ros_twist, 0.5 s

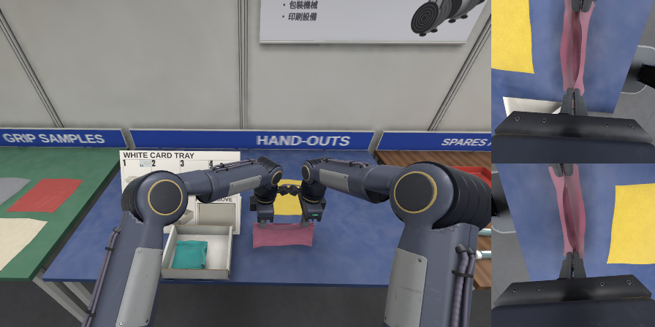R 549 -197 891, 0 1 -100, 100 1 0, 2. L 546 -58 890, 0 0 -100, -100 -1 0, 3. Base. Camera 61 -1 1512, 80 0 -61, 0 -100 0

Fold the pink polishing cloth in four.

right_twist: {linear: {x: 0.046, y: 0.007, z: 0.034}, angular: {x: -0.01, y: 0.00, z: 0.31}}
right_gripper: {position: 0.000}
left_twist: {linear: {x: 0.003, y: 0.002, z: 0.034}, angular: {x: 0.00, y: 0.00, z: 0.31}}
left_gripper: {position: 0.000}
cmd_vel: {linear: {x: 0.000, y: 0.000}, angular: {z: 0.000}}
